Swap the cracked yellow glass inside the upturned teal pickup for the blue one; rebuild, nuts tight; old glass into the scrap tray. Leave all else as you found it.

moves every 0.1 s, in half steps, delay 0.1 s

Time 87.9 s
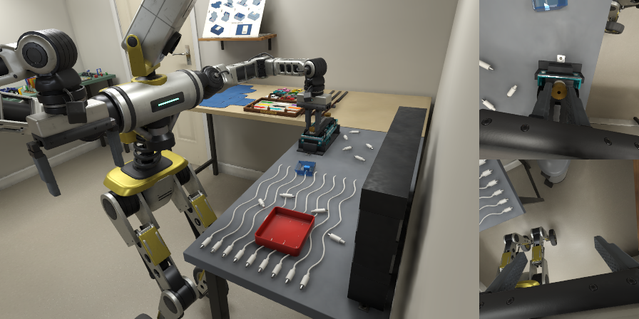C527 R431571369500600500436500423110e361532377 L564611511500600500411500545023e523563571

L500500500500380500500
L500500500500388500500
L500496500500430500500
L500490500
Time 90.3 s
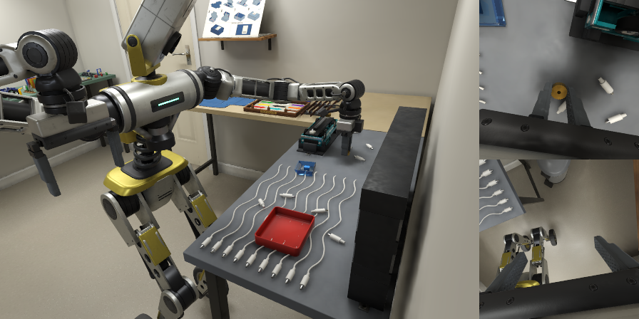C527 R431571369500600500437500423110e361532377 L589628488500600500566499575023e540583541

L502522498500538500500
L500512500500522500500
L498508500500512500512
L498504500498506500500
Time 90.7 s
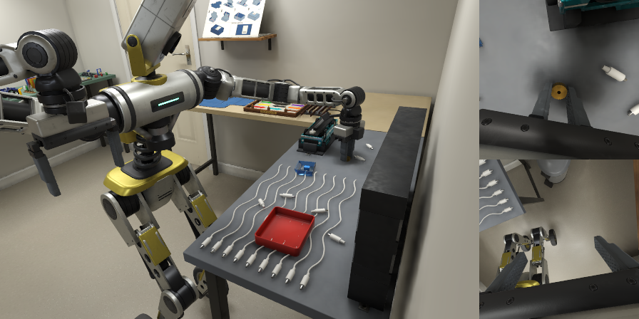C527 R431571369500600500436500423110e361531377 L589631488500600500580500560034e540583540

hold
L502498502500500500500
hold
L500500500
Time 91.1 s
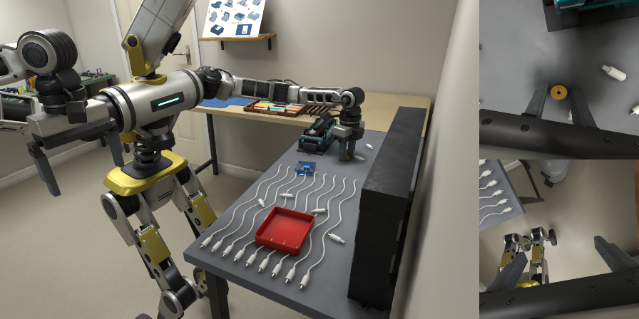C527 R431571369500600500436500423110e361531377 L589632488500600500581500559035e540583541

hold
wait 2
L500482502500516500500
L500464506500536500500
L501448524500558500500
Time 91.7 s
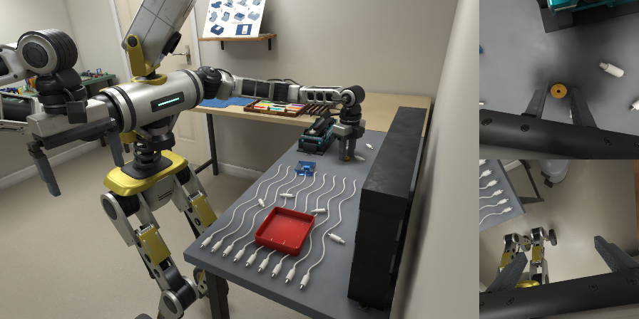C527 R431571369500600500436500423110e361531377 L589628489500600500587500549035e540582541

L499442544500576500503
L498444568500584500500
L498454584500588500500
L500458592500592500500
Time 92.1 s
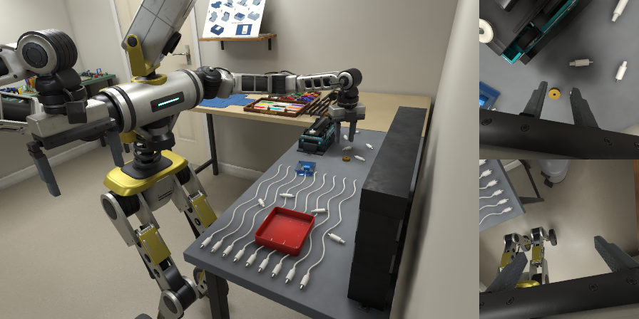C527 R431571369500600500437500423110e361531377 L589616502501600500600499490038e537575551

L498460596502596500503
L498462600502596500500
L498468600500596502500
L499470602500594502500
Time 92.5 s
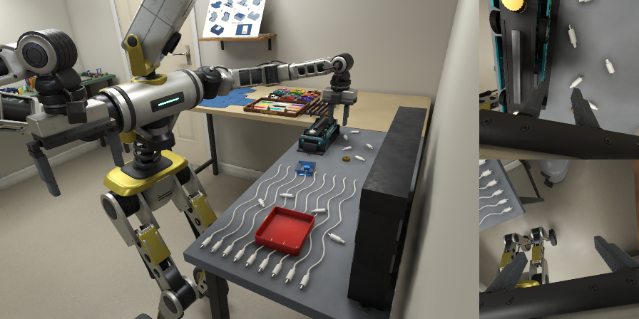C527 R431571369500600500436500423110e361531377 L588608524500600500569500428041e530568563

L498472600500594500500
L498472596500590500500
L500476588502582500503
L500482566502564500500
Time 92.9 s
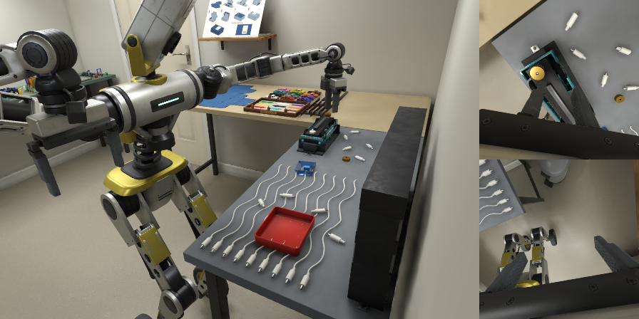C527 R431571369500600500436500423110e361532377 L588602545500600500511500401044e523562571

L499488544500544500500
L501494522500522500500
L500498506
hold
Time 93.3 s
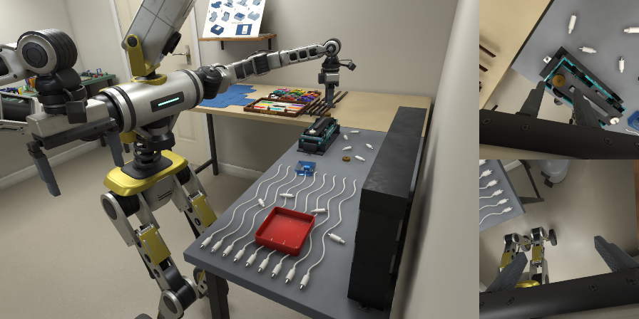C527 R431571369500600500436500423110e361532377 L588601551500600499490499400044e521560573

hold
L500516500500504500494
L500532500500508500491
L500542500502508500500
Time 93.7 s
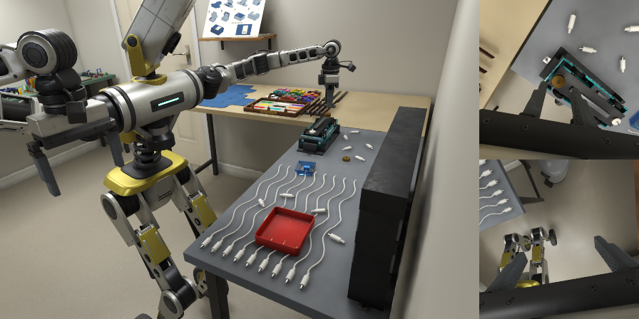C527 R431571369500600500436500423110e361532377 L588604550500600500488500401035e520560573

L498542500502506500500
L498532500
L500522500
L500514500
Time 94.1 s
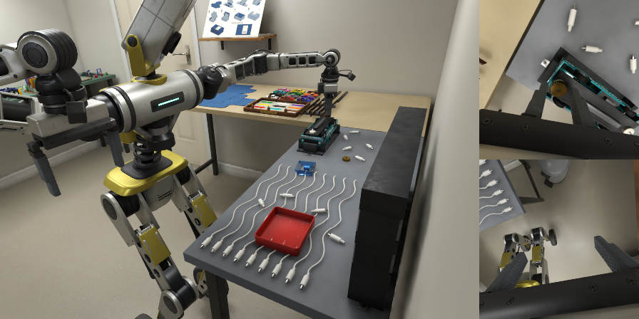C527 R431571369500600500436500423110e361531377 L588611551500600501485501401035e520560574

L500510500
hold
hold
L500500500500500500464
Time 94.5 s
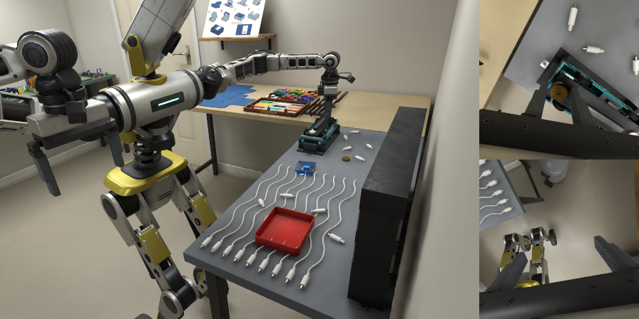C527 R431571369500600500436500423110e361531377 L588612551500600500485500401035e520560574

hold
hold
hold
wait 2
L500500500500450500500
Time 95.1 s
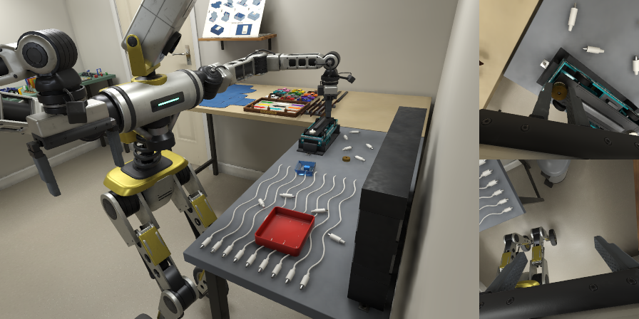C527 R431571369500600500436500423110e361531377 L588612551500600500485500401023e520560574

L500500500498402500500
L500500500498382500500
L500500500500380500500
L500500500500380498500
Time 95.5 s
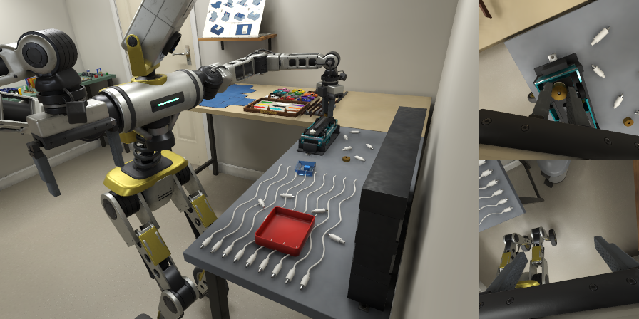C527 R431571369500600500436500423110e361531377 L588612551500600500560500420023e520559574

L500500500500380498500
L500500500500380500500
L500500500500380500500
L500500500500380498500
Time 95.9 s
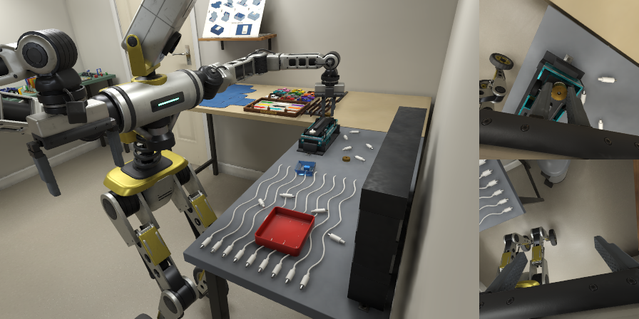C527 R431571369500600500436500423110e361531377 L588612551500600500600500497023e520559574

L500500500500380498500
L500500500500380500500
L502500500500380500500
L500500500500380498500
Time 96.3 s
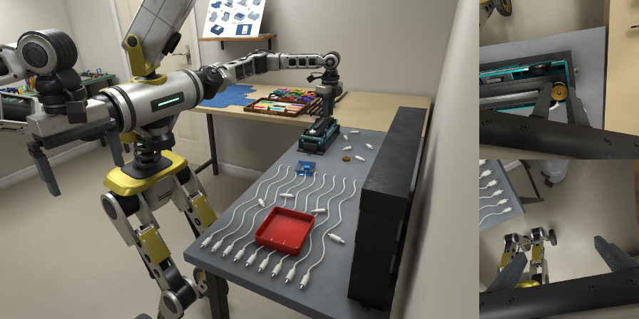C527 R431571369500600500436500423110e361531377 L588612551500600500565500576023e520559574

L500500500500380498500
L500500500500380500500e500504502
L500500500500380500500
L500500500500382500500
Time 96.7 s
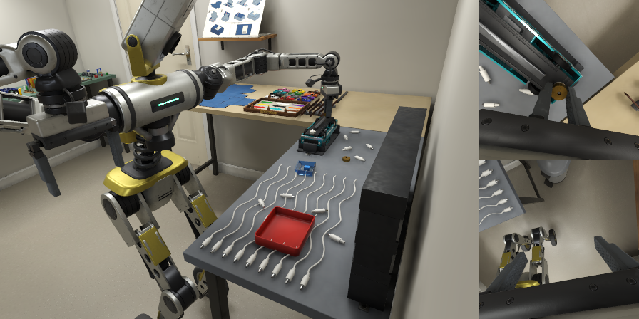C527 R431571369500600500436500423110e361532377 L588612551500600500482500598023e520559574

L500500500500382500500
L500500500500380500500
L500500500500380500500
L500500500500380500500
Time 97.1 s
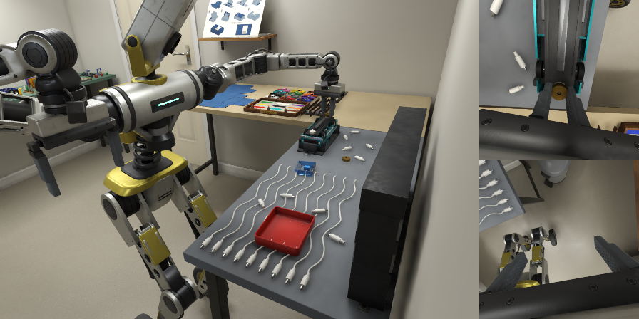C527 R431571369500600500436500423110e361532377 L588612551500600500412500548023e520559574

L500500500500380500500
L500500500500380500500
L500500500500380500500
L500500500500380500500
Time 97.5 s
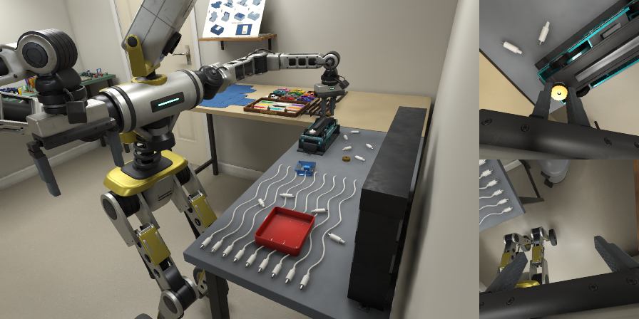C527 R431571369500600500436500423110e361532377 L588612551500600500408500462023e520559574

L500500500500396500510
L500500500500478500500
L500500500500568500500
L500498500500612500500e500504502
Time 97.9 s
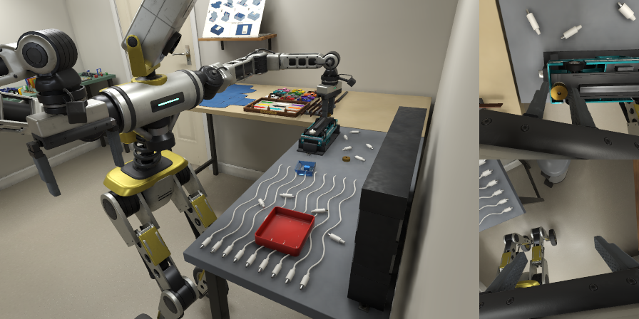C527 R431571369500600500436500423110e361532377 L588612551500600500416500446033e520559574

L500498500500620500500
L502500498500620500500
L500502500500620500500
L500500500500620500500
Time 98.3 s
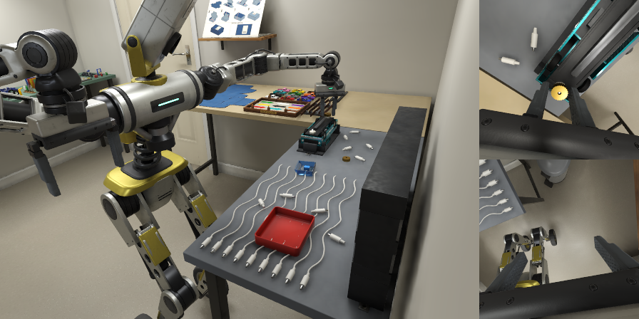C527 R431571369500600500436500423110e361532377 L588612550500600500405500531033e520559574

L500498500500620500500
L500500500500620500500
L500500500500620500500
L500500500500620498500
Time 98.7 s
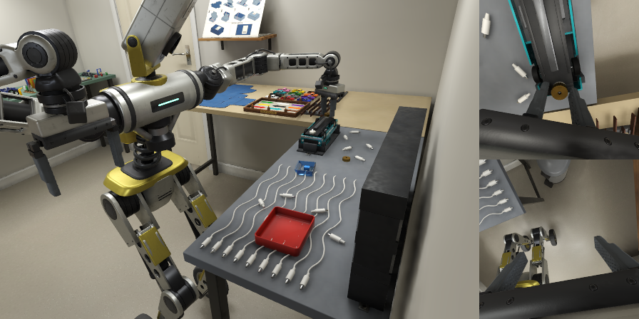C527 R431571369500600500436500423110e361532377 L588612550500600500465500594033e520559574

L500500500500618500500
L500500500500618500500
L500500500500620500500
L500498500500620500500
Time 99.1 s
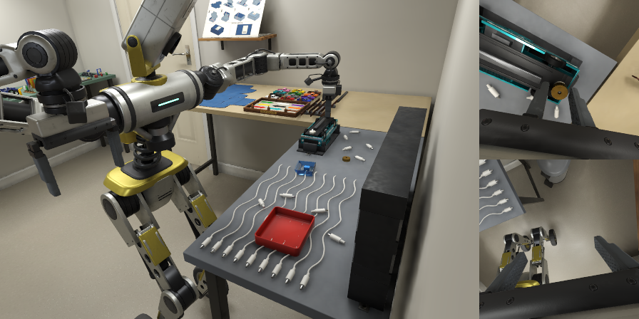C527 R431571369500600500436500423110e361532377 L588612550500600500550500586033e520559574

L500498500500620500500
L500500500500620500500
L500500500500620500500e500506502
L500500500500620500500
